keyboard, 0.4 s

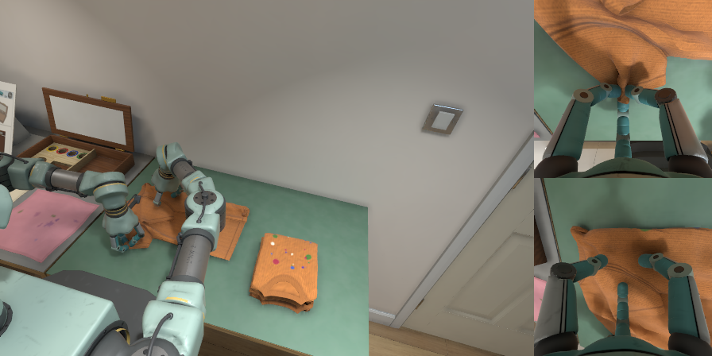R -299 782 815, -27 93 26, 68 38 -63, 51, tips 0 -33 147, 29 17 147, -29 16 147. L -360 806 608, 0 100 0, 96 0 27, 4, tips 0 10 143, 8 -5 143, -9 -5 144. Base. Camera 819, 6 63 77, 100 -10 0

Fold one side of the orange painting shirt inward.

R> a3 f5 s6 L> x4
